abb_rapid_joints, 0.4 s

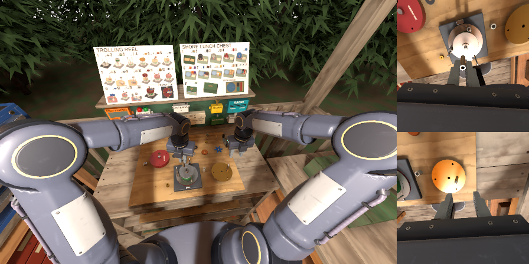R joints 6 16 9 107 -26 61 16, 414 -248 184, 0 0 -100, 0 -100 0, 40. L joints -33 31 2 98 -20 63 25, 409 12 197, 1 0 -100, -35 -94 0, 10. Torso joints 565. Base. Camera 54 -12 722, 71 -10 -70, -14 -99 0
T_ROB_R: MoveAbsJ [6.4,15.5,9.3,107.1,-25.9,61.3,16.1], vmax, fine, tool0;
T_ROB_R: g_MoveTo 39.7;
T_ROB_L: MoveAbsJ [-32.9,31.4,1.7,98.0,-19.8,63.4,25.1], vmax, fine, tool0;
T_ROB_L: g_MoveTo 10.4;
Set_torso [565.3];
Set_base [0.0,0.0,0.0];

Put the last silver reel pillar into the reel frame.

T_ROB_R: MoveAbsJ [6.4,15.6,9.3,107.0,-25.9,61.3,16.1], vmax, fine, tool0;
T_ROB_L: MoveAbsJ [-36.4,31.6,5.1,101.3,-20.2,62.2,32.6], vmax, fine, tool0;
T_ROB_L: g_MoveTo 0.4;
Set_base [0.1,-0.1,0.0];
